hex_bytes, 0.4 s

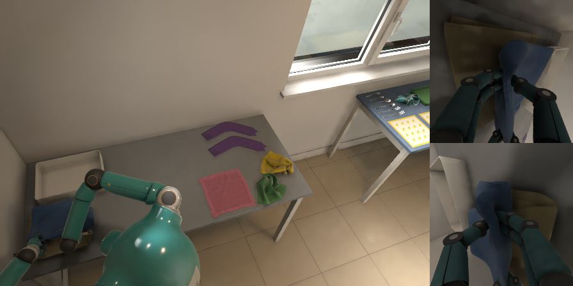R -586 1478 654, -20 76 62, 26 65 -71, 4, tips 0 -23 144, 12 -3 145, -12 -1 145. L -743 1482 588, -22 77 60, -25 -64 73, 2, tips 0 19 144, 12 -1 145, -12 0 146. Base. Camera 1567, 5 76 65, 100 -7 0

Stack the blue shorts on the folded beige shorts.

80491286D8517F2802FFF8008008008008008008008008007FD6F18787B97EE800FFF800800800800800800800800800800800800
